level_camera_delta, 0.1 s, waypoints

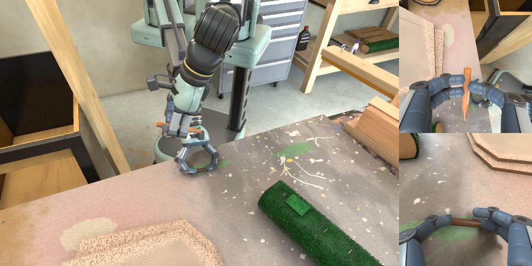R -1 649 498, 12 70 -71, -94 -14 -30, 38, tips 0 -30 130, 12 19 129, -12 31 132. L -71 395 429, -40 92 3, -16 -11 98, 4, tips 0 12 129, 12 -9 131, -12 -9 131. Camera 657, 0 69 72, 100 0 0

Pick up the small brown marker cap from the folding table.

R500500500500500500499t500499500i500501500m500500501 L500500500499501500496t500483487i500513492m500513492
